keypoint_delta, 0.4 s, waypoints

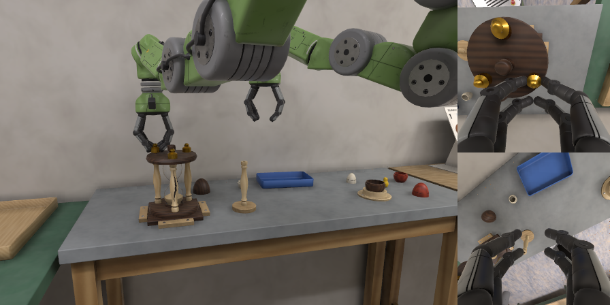R 109 72 919, 0 100 0, 96 0 -29, 37, tips 18 -27 147, 18 26 147, -18 26 147, -18 -26 147. L -208 147 835, 0 100 0, -98 0 -19, 18, tips 18 17 146, 18 -17 146, -18 -8 143, -18 8 143. Base. Camera 334, 0 20 98, 100 1 0

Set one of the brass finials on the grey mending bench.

R500500500496500501504500498t500500500i500500500m500500500r500500500 L489500492524499487474499512t500490496i500515495m500505498r500494498 B500500500
